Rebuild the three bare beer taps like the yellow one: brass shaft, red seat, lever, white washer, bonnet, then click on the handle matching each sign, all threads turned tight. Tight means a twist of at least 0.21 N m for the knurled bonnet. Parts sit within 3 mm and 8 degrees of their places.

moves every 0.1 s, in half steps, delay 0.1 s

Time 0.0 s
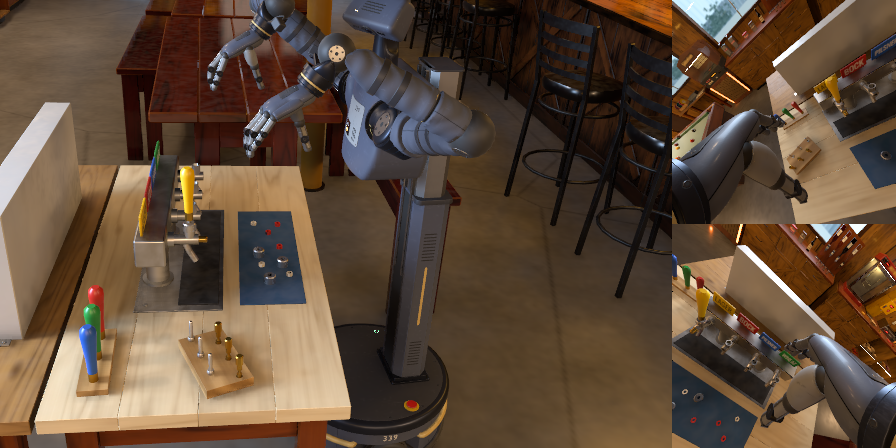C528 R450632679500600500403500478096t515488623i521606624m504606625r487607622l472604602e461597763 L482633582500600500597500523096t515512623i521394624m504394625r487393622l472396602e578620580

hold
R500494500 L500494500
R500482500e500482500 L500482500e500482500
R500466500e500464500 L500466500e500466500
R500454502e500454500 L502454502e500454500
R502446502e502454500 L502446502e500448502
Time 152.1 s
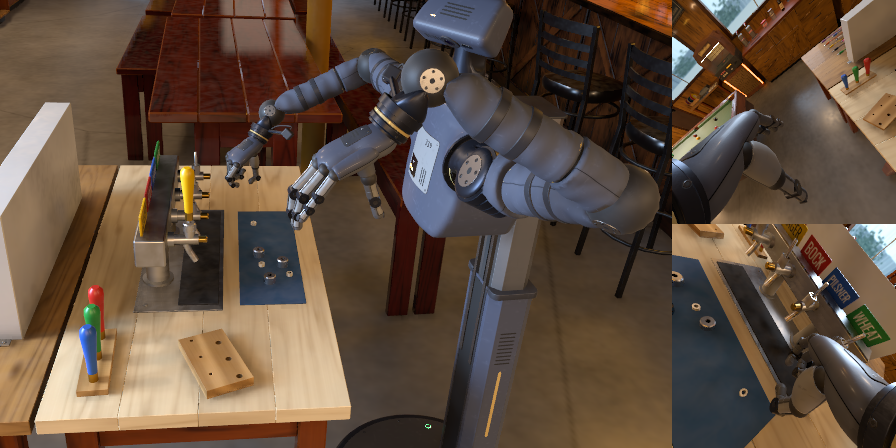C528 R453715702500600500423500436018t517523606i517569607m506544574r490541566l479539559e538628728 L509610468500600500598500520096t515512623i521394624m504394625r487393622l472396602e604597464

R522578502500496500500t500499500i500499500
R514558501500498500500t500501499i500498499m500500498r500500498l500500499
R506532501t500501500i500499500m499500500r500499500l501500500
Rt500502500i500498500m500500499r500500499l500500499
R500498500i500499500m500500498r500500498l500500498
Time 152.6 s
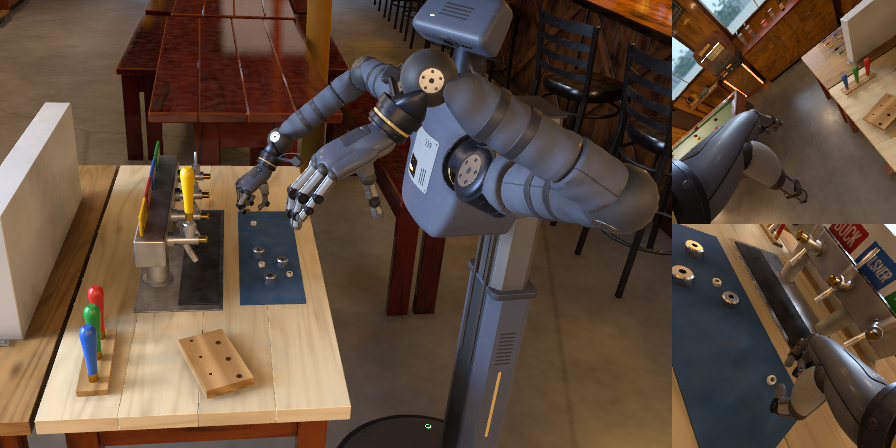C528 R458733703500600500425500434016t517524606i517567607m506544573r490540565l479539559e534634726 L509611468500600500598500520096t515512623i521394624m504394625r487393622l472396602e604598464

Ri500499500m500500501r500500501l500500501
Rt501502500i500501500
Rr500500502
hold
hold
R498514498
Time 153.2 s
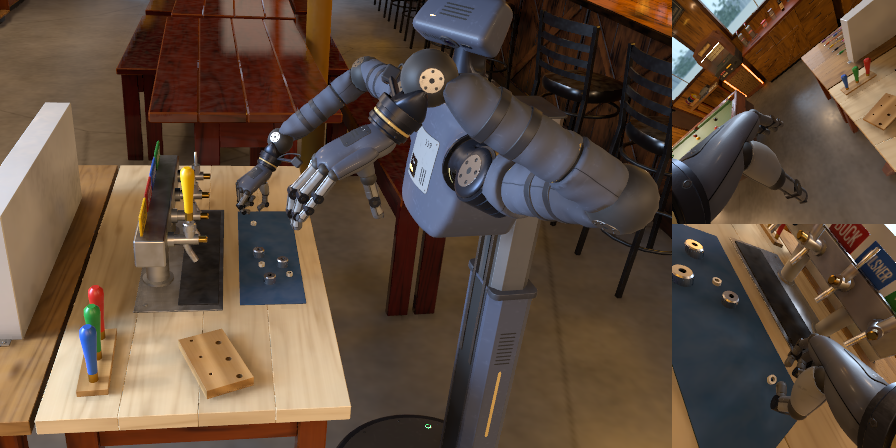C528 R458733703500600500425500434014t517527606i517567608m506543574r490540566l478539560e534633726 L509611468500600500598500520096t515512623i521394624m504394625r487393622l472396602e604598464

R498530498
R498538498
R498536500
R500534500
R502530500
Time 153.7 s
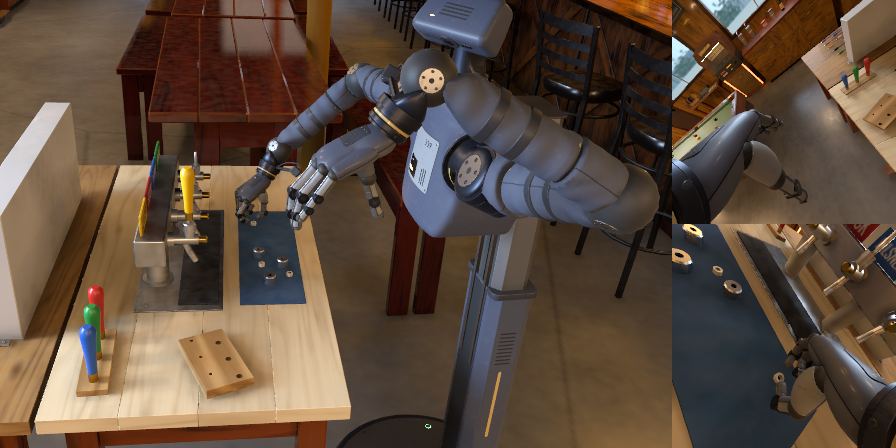C528 R458741703500600500425500434014t517527606i517567608m506543574r490540566l478539560e531638725 L509611468500600500598500520096t515512623i521394624m504394625r487393622l472396602e604598464

R500516500
R500504500
hold
Ri500501501
Rt500504500i500497501
Rt500505500i500496501
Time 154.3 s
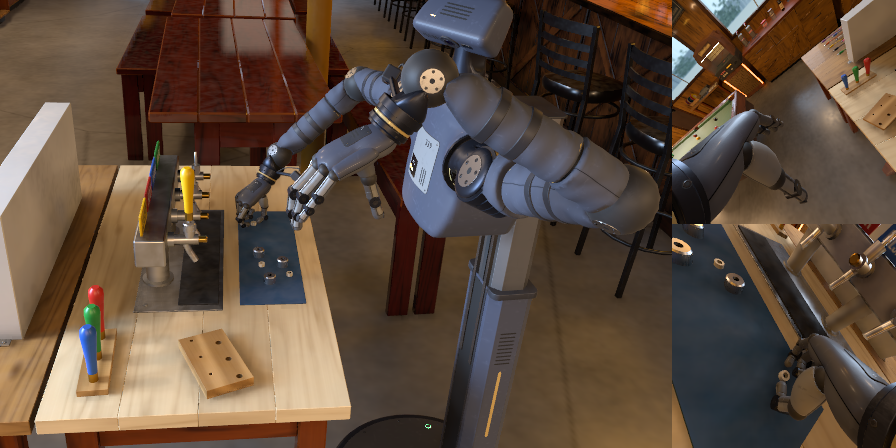C528 R458744703500600500425500434013t517527606i518567607m506543574r490540566l478539560e530640724 L509611468500600500598500520096t515512623i521394624m504394625r487393622l472396602e604598464

hold
Ri500495500
Ri501495500
R502504502t500501500i501495500
Rt500502500i501495500
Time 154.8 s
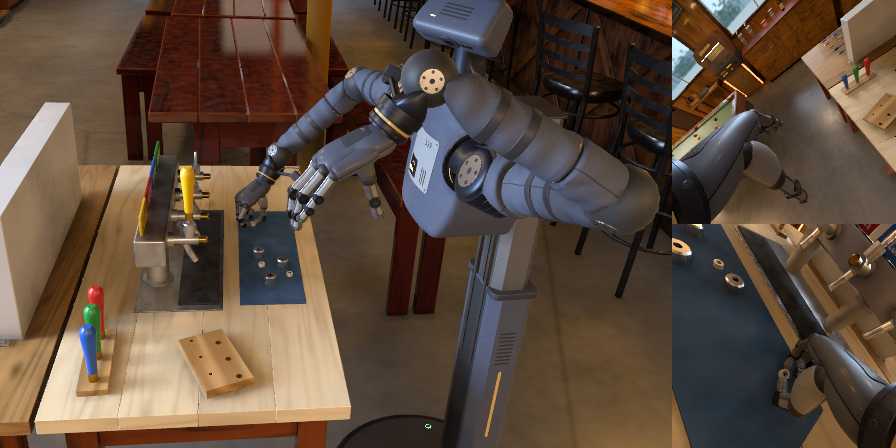C528 R458744702500600500425500434006t517532606i518562608m506543574r490540566l478539560e530640724 L509611468500600500598500520096t515512623i521394624m504394625r487393622l472396602e604598464

Rt500503500i500495500
Rt500501500i499500500
Rt500500499i500499499m500500499r500500498l500500499
Rm500500497r500500497l500500497
Rt500501499i500497499
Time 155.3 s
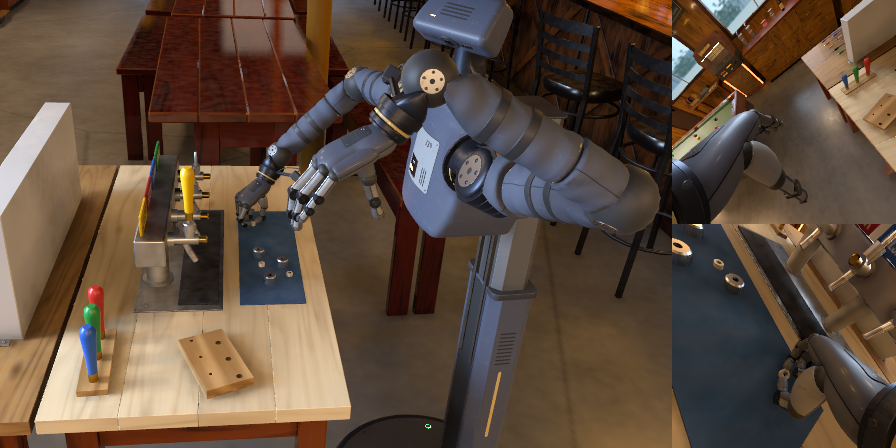C528 R458744702500600500425500434004t517533606i518561607m506543574r490540565l478539559e530640724 L509611468500600500598500520096t515512623i521394624m504394625r487393622l472396602e604598464

Rm500500497r500500497
Ri500498500r500501498l501500498
Rm500500498
R502498502
R502480500
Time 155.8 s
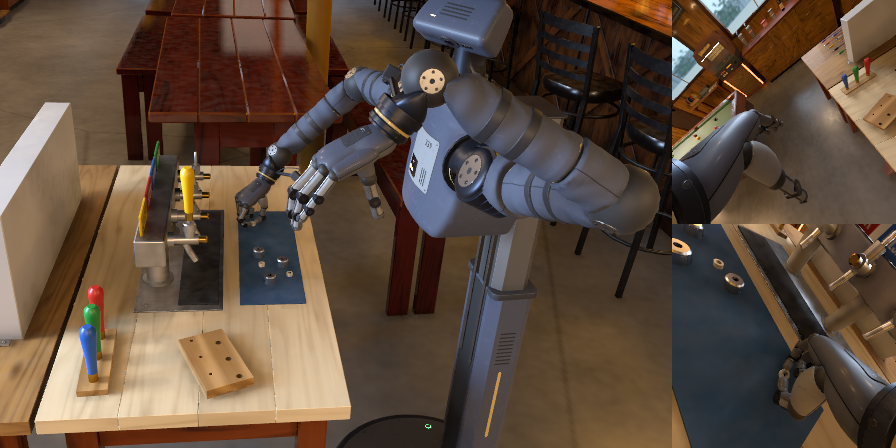C528 R458744702500600500425500434004t517533606i518560607m506543570r490541562l479539556e530640724 L509611468500600500598500520096t515512623i521394624m504394625r487393622l472396602e604598464

R498454498
R493432487
R488418475500502500500
R483408466500504498500
R479402462500504498500
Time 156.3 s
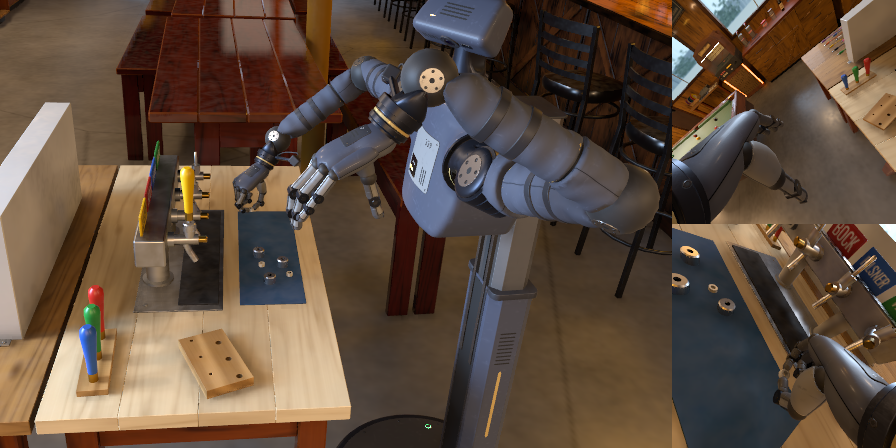C528 R456728699500600500424500435003t517533606i518560608m506543569r490541562l479539556e534633726 L509610468500600500598500520096t515512623i521394624m504394625r487393622l472396602e604597464

R476400458500504500500
R474402453500504500500
R473408447500504500500
R469414441500504500500
R462424430500504500500
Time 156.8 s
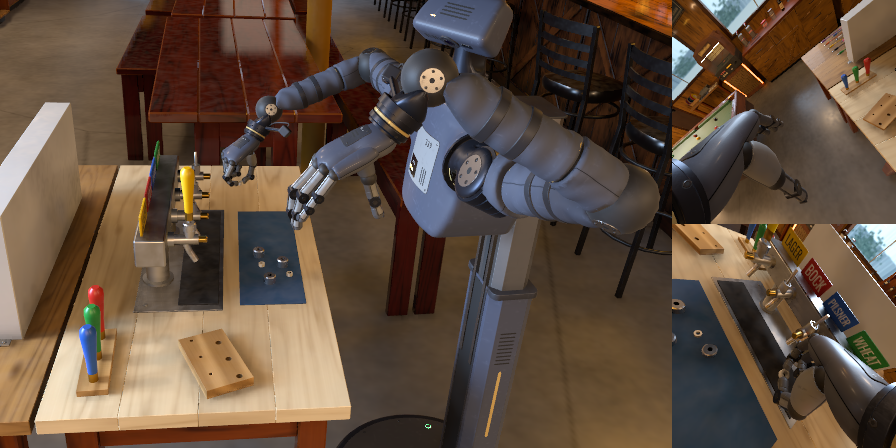C528 R450703687500600501422500437003t517533606i518560608m506543569r490541562l479539556e538628728 L509610468500600500598500520096t515512623i521394624m504394625r487393622l472396602e604597464

R457434424498504500500
R456444416498506500500e444516481
R454454411e434514474
R450464407500504500500e423514465
R450472407500504500500e421518459
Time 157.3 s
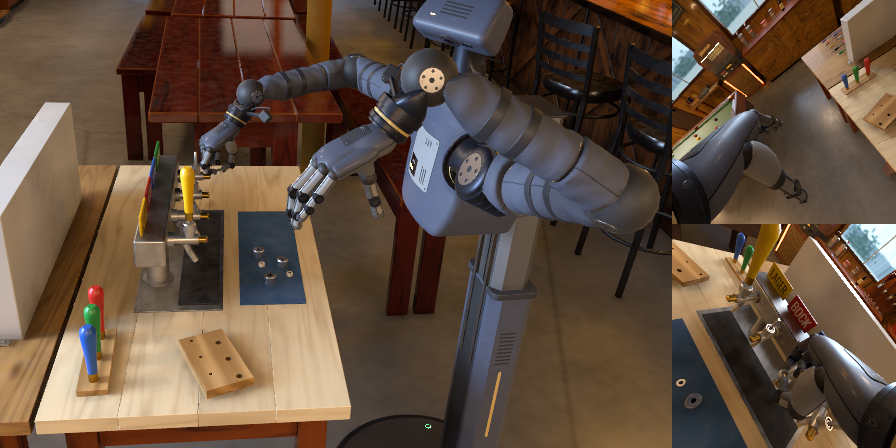C528 R438687665500600500420500440003t517533606i518560608m506543569r490541562l479539556e526631723 L509610468500600500598500520096t515512623i521394624m504394625r487393622l472396602e604597463

R450474407500504500500
R454478413500504500500
R464488432
R478500454500502502500
R490504479
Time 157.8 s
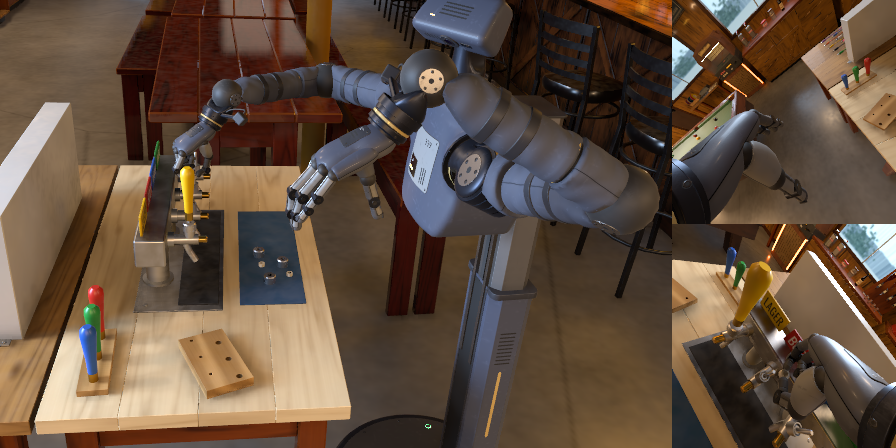C528 R426682644501600500418500443003t517533606i518560608m506543569r490541562l479539556e506635712 L509611468500600500598500520096t515512623i521394624m504394625r487393622l472396602e604597464

hold
hold
hold
hold
Ri500497499
hold
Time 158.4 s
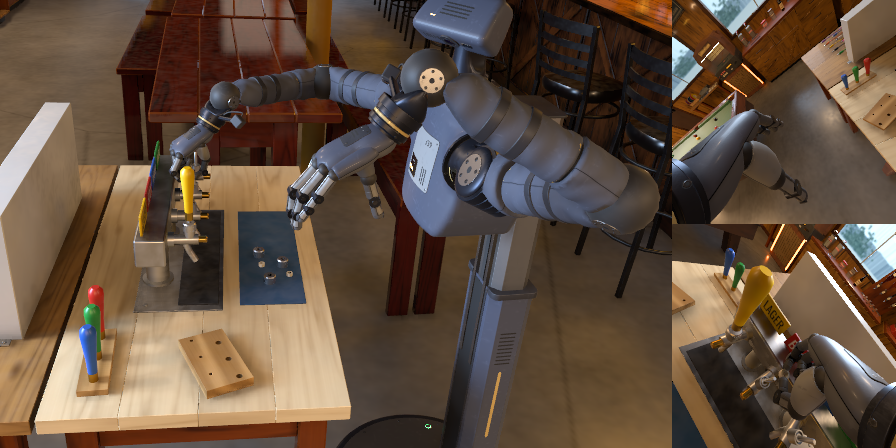C528 R426683642500600500418500443003t517533606i518560608m506543569r490541562l479539556e505636710 L509611468500600500598500520096t515512623i521394624m504394625r487393622l472396602e604597464

hold
R502516500
R502528500
R500530500
R498520500
R500518502
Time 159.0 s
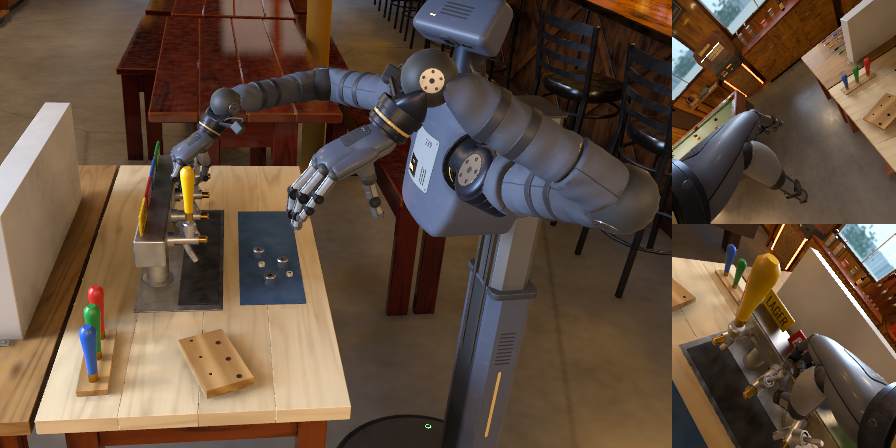C528 R426687642500600500418500443003t517533606i518560608m506543569r490541562l479539556e505637710 L509611468500600500598500520096t515512623i521394624m504394625r487393622l472396602e604597464

R502520500
R500526500
R500534500
R500538500
R500534500
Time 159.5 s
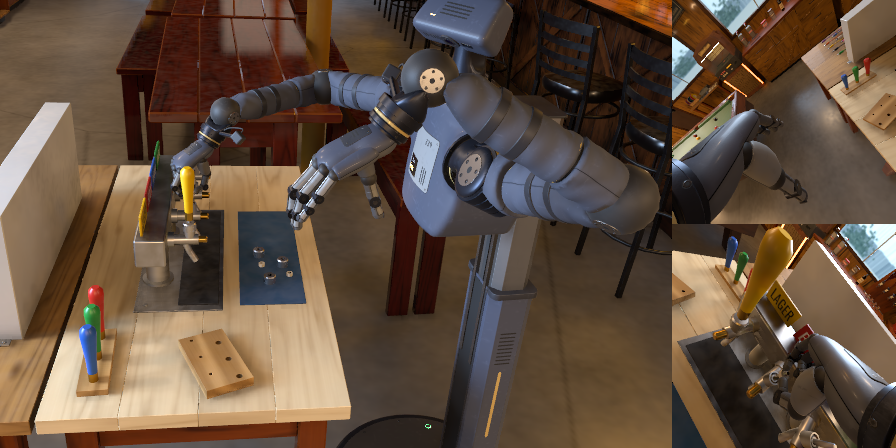C528 R426694642500600500418500443003t517533606i518560608m506543569r490541562l479539556e505640709 L509611468500600500598500520096t515512623i521394624m504394625r487393622l472396602e604597464

R500520500
hold
R502500500
hold
hold
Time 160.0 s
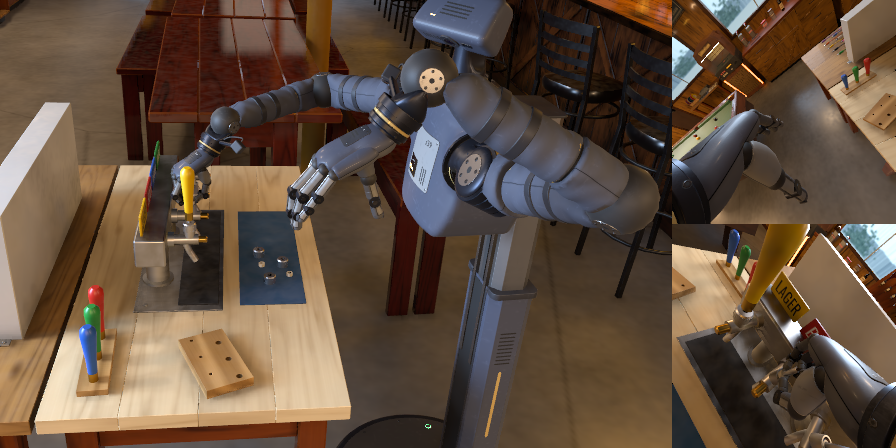C528 R426698642500600500418500443003t517533606i518560608m506543569r490541562l479539556e505641709 L509611468500600500598500520096t515512623i521394624m504394625r487393622l472396602e604597464

hold
Ri500498499
Ri500499500
Rt500499500i500501500
Rt500497500i500502500
Rt500496500i500504500
Rt500495500i499505500
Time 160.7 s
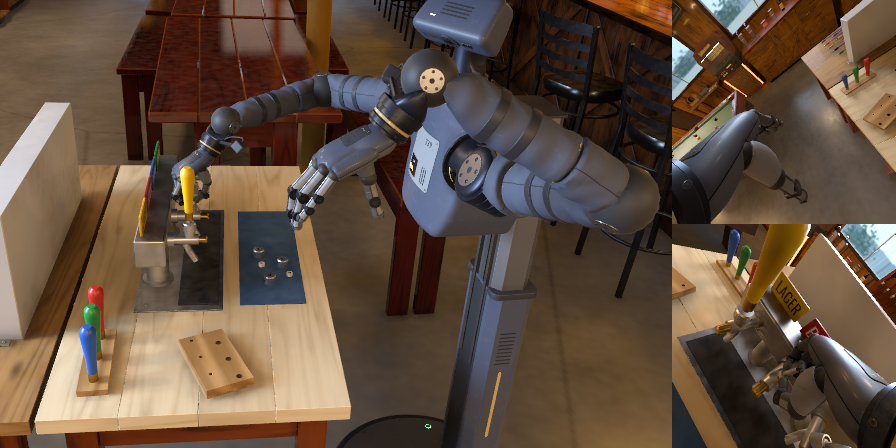C528 R426698642500600500418500443005t517532606i518561608m506543569r490541562l479539556e505641709 L509611468500600500598500520096t515512623i521394624m504394625r487393622l472396602e604597464

Rt500496500i499506500m500500502r500500502l500500502
Rm500500504
Rm500500504r500500502
Rm500500503r500500502l500500502
R500496500
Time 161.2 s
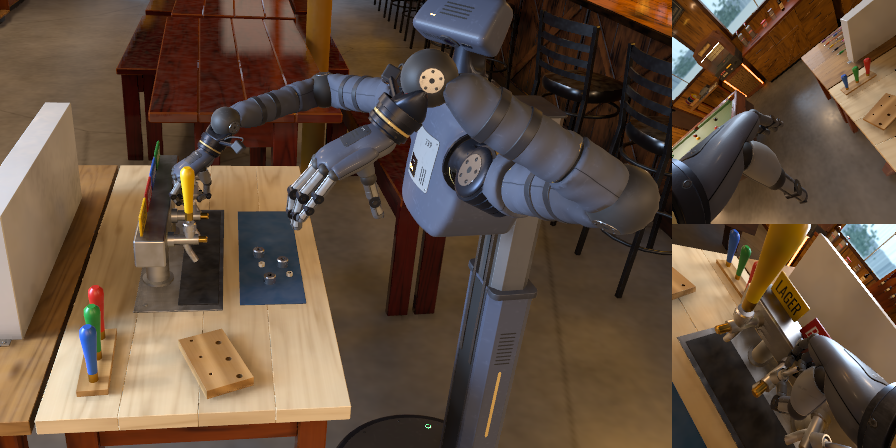C528 R426698642500600500418500443014t517527606i517567608m506543572r490541564l479539558e505641709 L509611468500600500598500520096t515512623i521394624m504394625r487393622l472396602e604597464

R500476500t500500501
R500454500r500499501
R508434501500498500500
R520430502500496500500e509470513
R548456504500492500500
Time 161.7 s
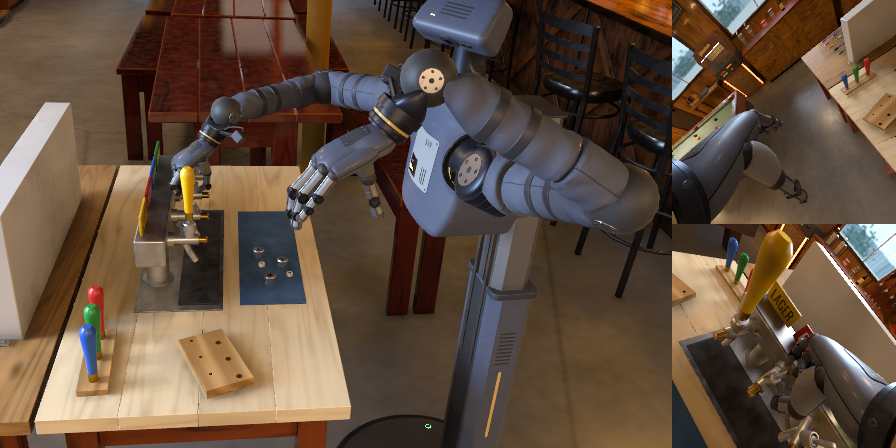C528 R427690642500600500418500443014t517527607i517568608m506543574r490540566l478539559e505639710 L509611468500600500598500520096t515512623i521394624m504394625r487393622l472396602e604597464

R575496509500486498500
R583534510500480498500
R579558509500476500500
R574574507500476500500
R570578506500478498500
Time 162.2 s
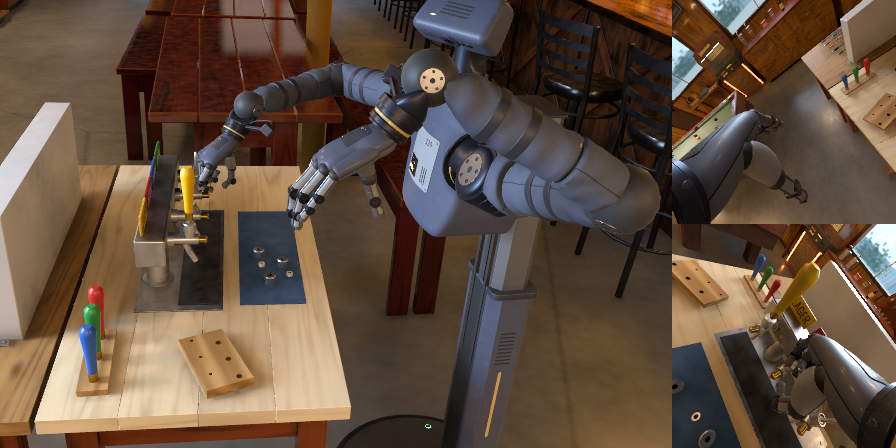C528 R444691644500600500427500432014t517527607i517568608m506543574r490540566l478539559e516635718 L509610468500600500598500520096t515512623i521394624m504394625r487393622l472396602e604597463

R566580506498478498500
R564582506498478500500
R558586505500480500500
R550588505500482500500
R540588504500482500500
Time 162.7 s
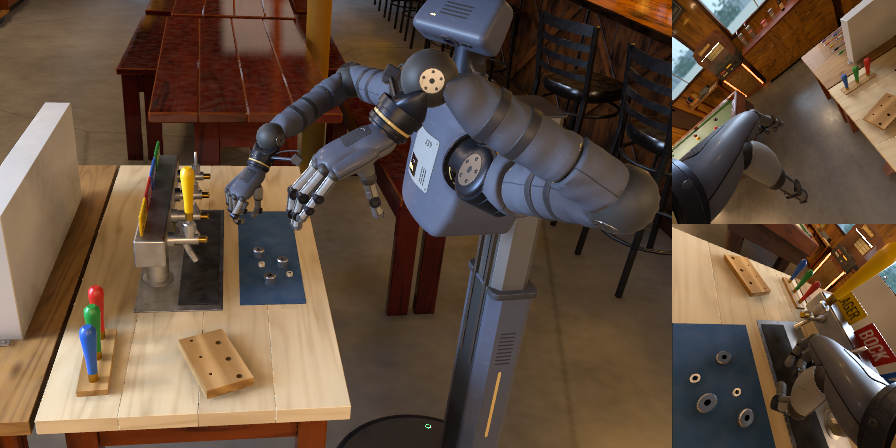C528 R461712645500600500442500419014t517527607i517568608m506543574r490540566l478539559e524637722 L509611468500600500598500520096t515512623i521394624m504394625r487393622l472396602e604597463

R534584503500482500500
R524568502500488500500e489516491
R514550501
R504526500
hold
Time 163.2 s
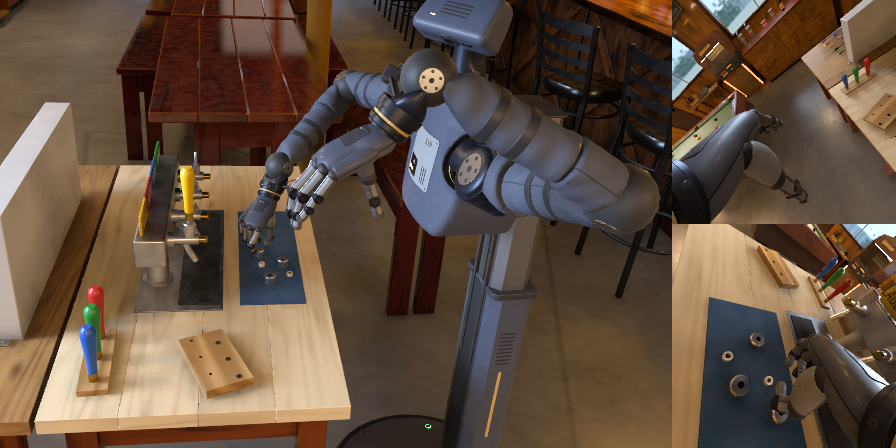C528 R469732646500600500452500412014t517527607i517568608m506543574r490540566l478539559e522642720 L509610468500600500598500520096t515512623i521394624m504394625r487393622l472396602e604597463

hold
hold
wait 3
R500514500
R500530500
R500538500500500498500
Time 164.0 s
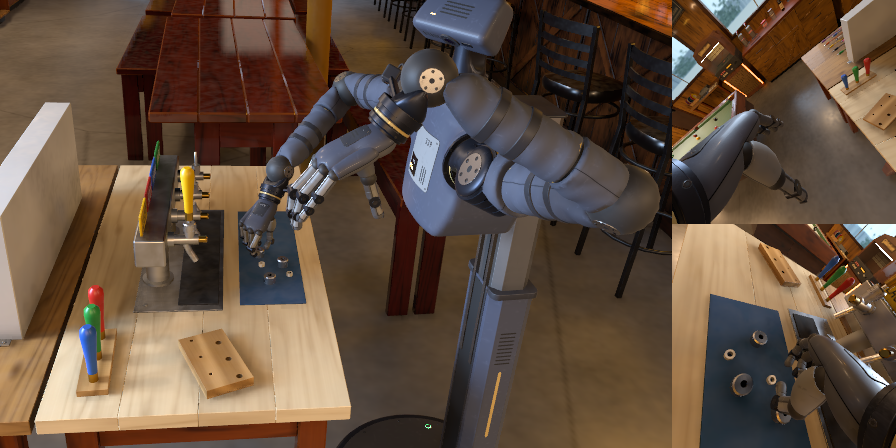C528 R469734646500600500452500412014t517527607i517568608m506543574r490540566l478539559e522643720 L509611468500600500598500520096t515512623i521394624m504394625r487393622l472396602e604597463

R498538500
R500534500
R500528500
R500516500
hold
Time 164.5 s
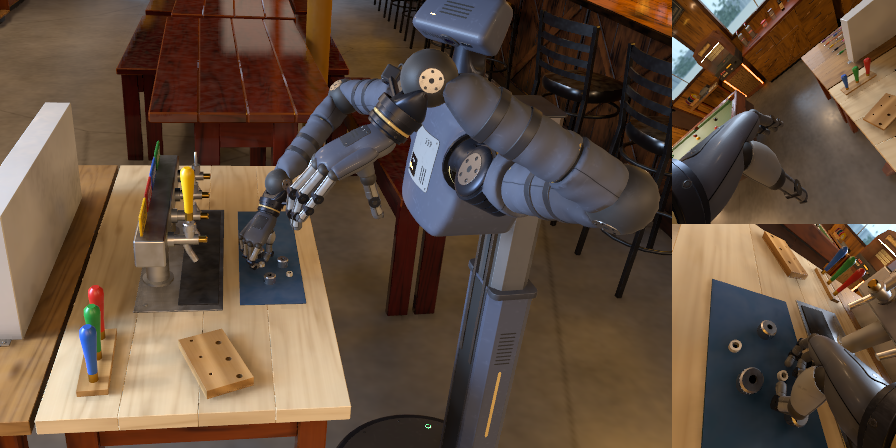C528 R469743646501600500452500412014t517527607i517568608m506543574r490540566l478539559e519648717 L509611468500600500598500520096t515512623i521394624m504394625r487393622l472396602e604597463

R502504500
hold
Rt500504500i500496501
Rt500505500
Ri500495501
Ri500495500
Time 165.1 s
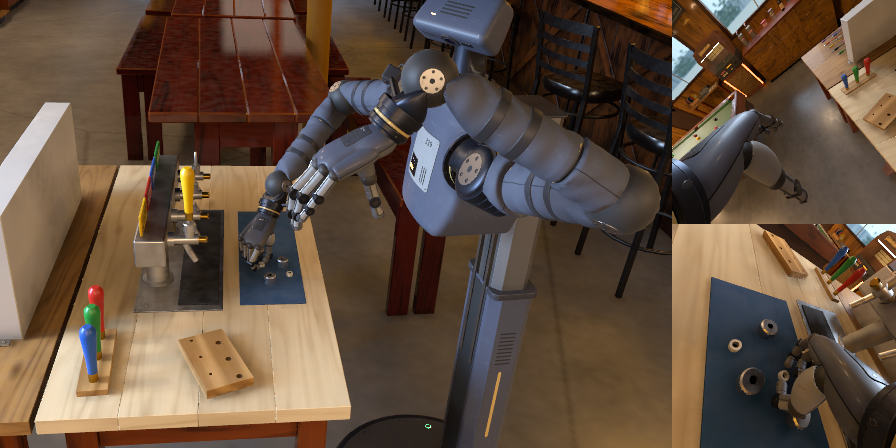C528 R469744646500600500452500412009t517530607i517565608m506543574r490540566l478539559e519648717 L509611468500600500598500520096t515512623i521394624m504394625r487393622l472396602e604597463

Ri500495500
Rt500501500i501495500
Rt500502500i500495500
Rt500503500
Rt500501500i500499500
Rt500500499i500498499m500500499r500500499
Rm500500498r500501498l501500498
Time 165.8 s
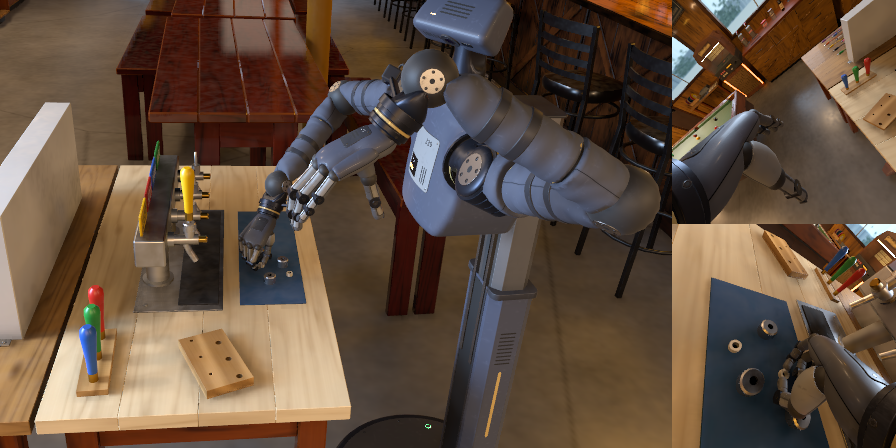C528 R469744646500600500452500412004t517533607i518560608m506543574r490540566l478539559e519648717 L509611468500600500598500520096t515512623i521394624m504394625r487393622l472396602e604597463

Rt500501499m500500497r500500497
Rr500500497l500500497
Rm500500498r500500498
hold
R502500502r500501499
R502480504m500500499
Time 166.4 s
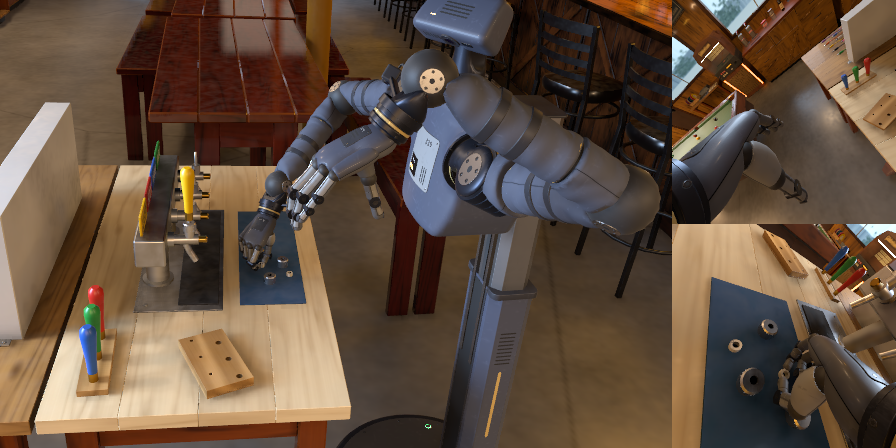C528 R469744646500600500452500412004t517533606i518560607m506543570r490540562l478539556e519648717 L509611468500600500598500520096t515512623i521394624m504394625r487393622l472396602e604597463

R498456504
R487432507500504500500
R477420512500510500500
R468410517500514500500
R460406520500516500500
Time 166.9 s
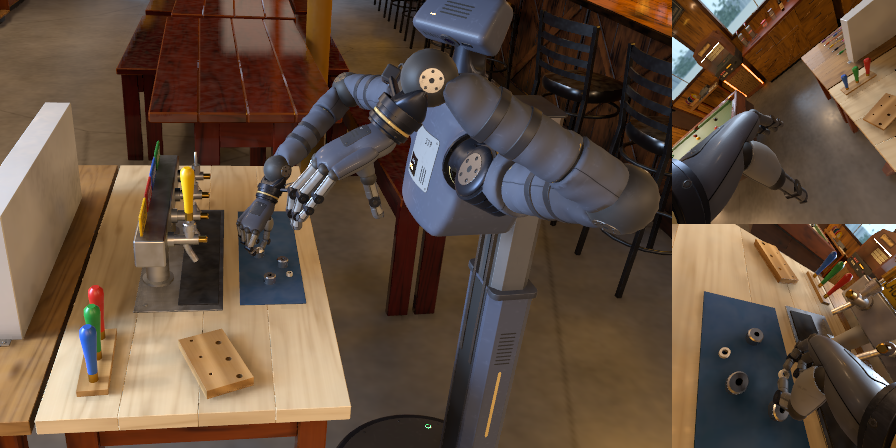C528 R466731648500600500449500414004t517533606i518560608m506543569r490541562l478539556e522642720 L509610468500600500598500520096t515512623i521394624m504394625r487393622l472396602e604597463

R451406526500516500500
R447410529500516500500
R441414533500518500500
R439416533500520500500
R437418534500520500500
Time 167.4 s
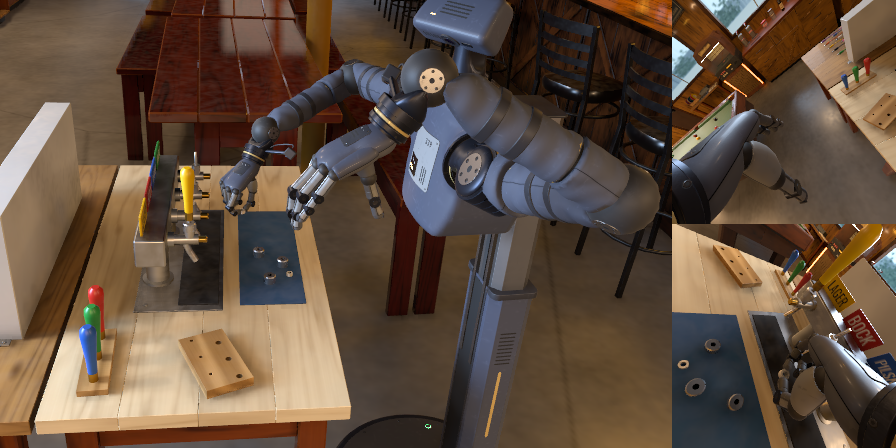C528 R454707655500600500436500423004t517533606i518560608m506543569r490541562l478539556e525635723 L509611468500600500598500520096t515512623i521394624m504394625r487393622l472396602e604597463

R434420536500518500500
R432424536500520500500
R428430538500522500500
R424442539500520500500e463494483
R424458541500514500500e462492480
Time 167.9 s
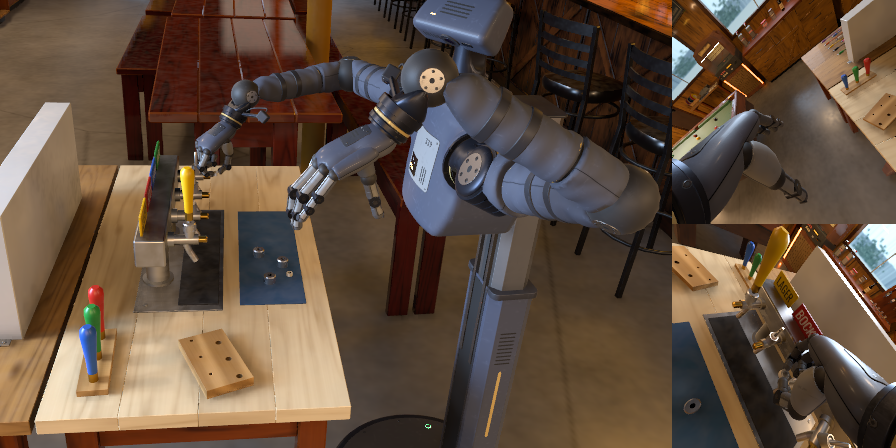C528 R436686664500600500423500436004t517533606i518560608m506543569r490541562l478539556e521633721 L509610468500600500598500520096t515512623i521394624m504394625r487393622l472396602e604597463

R439486535502510500500e468502481
R460510522502506500500
R481516510
hold
R500500500
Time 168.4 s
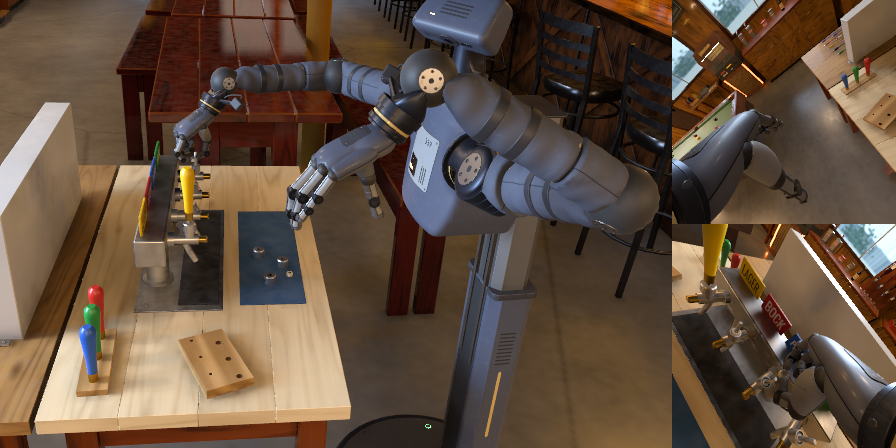C528 R422683672501600500418501443004t517533606i518560608m506543569r490541562l478539556e514633717 L509611468500600500598500520096t515512623i521394624m504394625r487393622l472396602e604597463

R500500500500502502500
R500500500
hold
hold
R500514502
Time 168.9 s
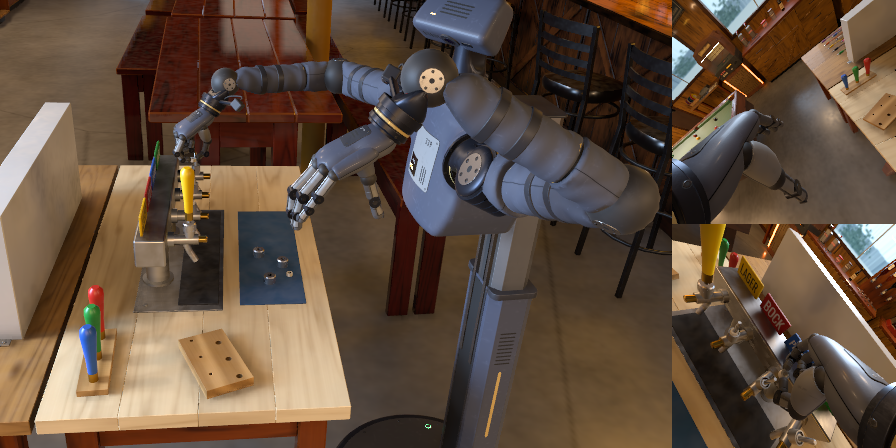C528 R422683672500600500418500443004t517533606i518560608m506543569r490541562l478539556e514633717 L509611468500600500598500520096t515512623i521394624m504394625r487393622l472396602e604597463

R500528504
R500530502
R500522500
R500518500
R500518500
